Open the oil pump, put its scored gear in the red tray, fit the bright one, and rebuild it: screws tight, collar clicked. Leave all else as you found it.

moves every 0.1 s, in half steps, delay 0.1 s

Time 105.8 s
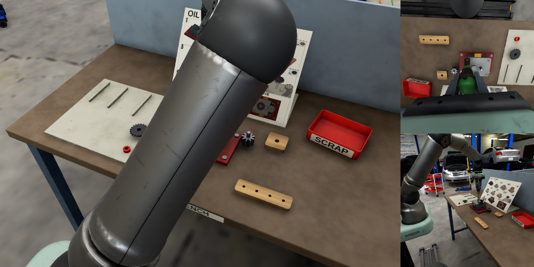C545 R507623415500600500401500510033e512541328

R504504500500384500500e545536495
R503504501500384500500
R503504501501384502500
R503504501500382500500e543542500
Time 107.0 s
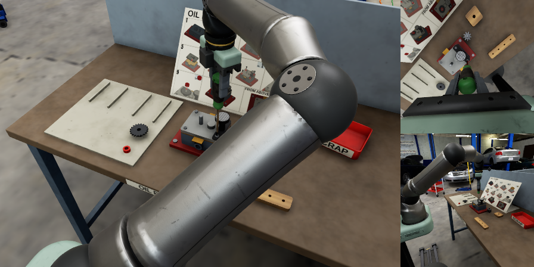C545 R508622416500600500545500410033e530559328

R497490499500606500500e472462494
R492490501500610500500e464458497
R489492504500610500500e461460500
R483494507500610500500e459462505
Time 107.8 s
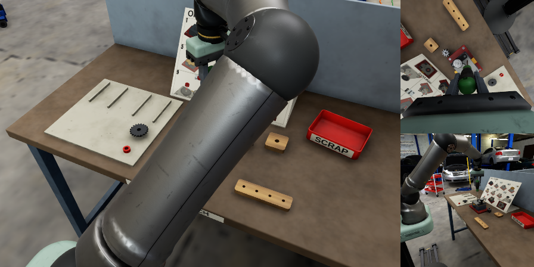C545 R502618418500600500410500457033e514544329

R467500515500610500500e453476516
R467500513500610500500e453478516
R467502515500610500500e455482518
R467504515500610500500e455484518
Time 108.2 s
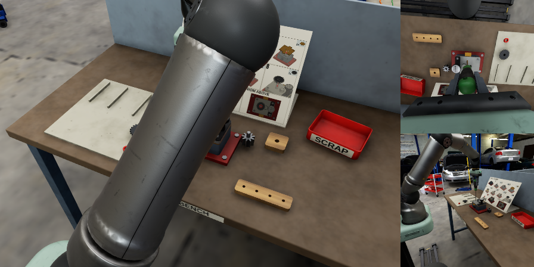C545 R496618421500600500408500538033e504538333

R469504514500610500500e457486517
R471504514500610500500e461490515
R475506514502610499500e464492517
R479508513502610499500e465492514
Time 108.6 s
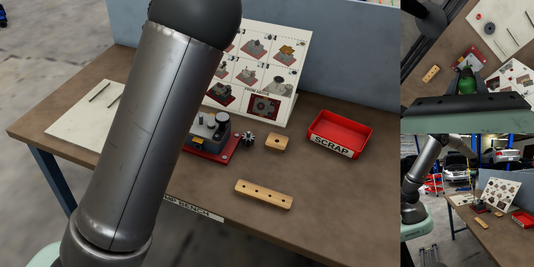C545 R489620424500600500467500594032e495535338

R482508509500610500500e467492513
R488508507500610500500e468494512
R493508505500610500500e471494509
R496508501500610500500e472496507
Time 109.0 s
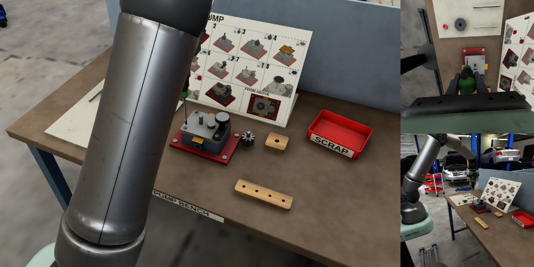C545 R485621426500600500549500587032e487534341

R501508502500610500500e474496506
R501510502500602500500e472496507
R500512500500564500500e475496508
R500514500e485498506
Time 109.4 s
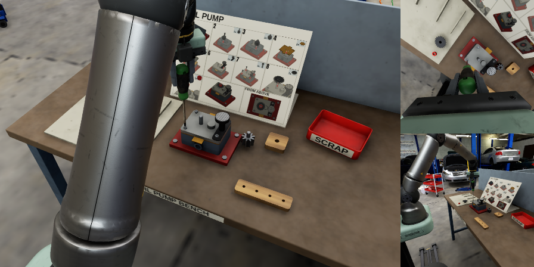C545 R485624427500600500597500524032e481533342

hold
R500506500500500500500
hold
hold
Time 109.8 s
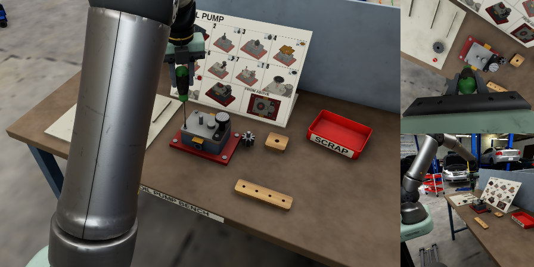C545 R485625427500600500599500514033e479533343

R500506500500450500500
R499506498500402500500
R499506498500388500500
R499506498500386500500e533510496
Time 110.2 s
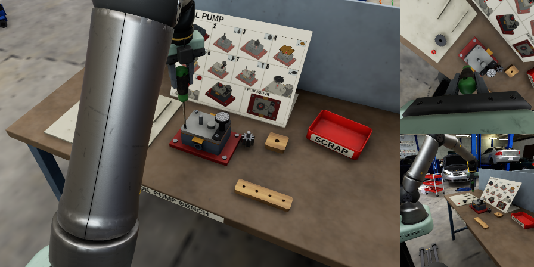C545 R484625427500600500588500548033e481533343

R501506497500384500500
R502504499498386501500
R502504499500386500500
R501504497500386500500e535512497
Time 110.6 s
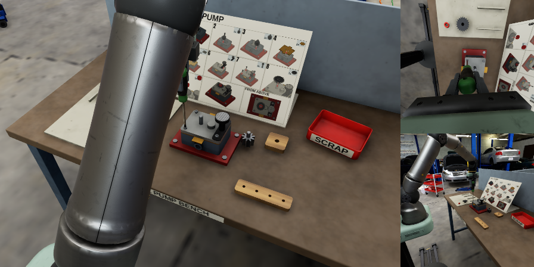C545 R484625426500600500521500598033e487535342

R501504497500386500500
R502504499500386500500
R502504499500386500500e539518500
R502504499500386500500
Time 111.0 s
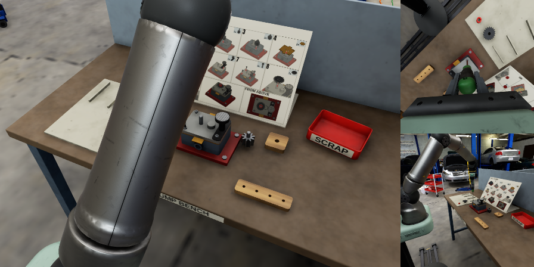C545 R484625426500600500440500580033e494537341

R504504499500386500500
R502504499500386500500e541524501
R503504501500386500500
R504504500500386500500
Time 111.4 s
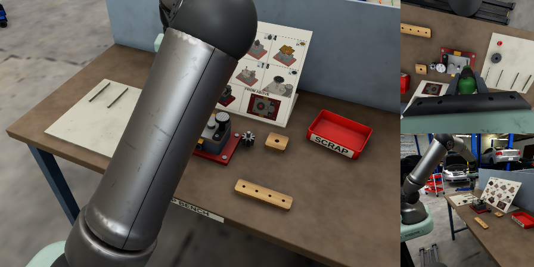C545 R484625426500600500400500507033e502541341

R503504501500386500500e542534503
R503504501500386500500
R503504503500388500500
R503504501500386500500e539536506
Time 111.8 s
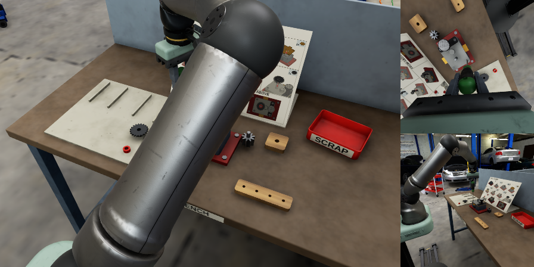C545 R485625426500600500430500429033e510548341

R501504502500386500500
R503504501501386502500
R501504502501386502500e533542506
R501502502500394500500
